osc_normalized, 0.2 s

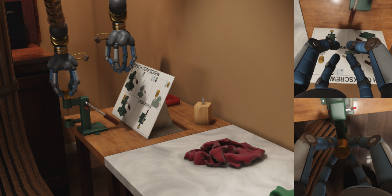R 369 114 211, 0 0 -100, 17 -99 0, 40, tips 0 -31 178, 29 2 178, -2 29 178, -30 -1 178. L 561 292 298, 0 0 -100, -95 -32 0, 29, tips 0 25 179, 24 0 179, 0 -24 179, -24 0 179. Base. Camera 1671 -1134 699, -54 79 -29, 83 55 -5

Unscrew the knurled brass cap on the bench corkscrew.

[-0.002, 0.003, 0.001, -0.001, 0.001, -0.416, 0.47, 0.000, -0.011, 0.000, 0.000, 0.000, 0.000, 0.007, 0.004, 0.000, 0.000, 0.000, 0.000, -0.002, 0.002, 0.000, 0.000, 0.000, 0.000, 0.71, 0.000, 0.000, 0.000, 0.000, 0.000, 0.000, 0.000, 0.000, 0.000, 0.000, 0.000, 0.000, 0.000, 0.000, 0.000]
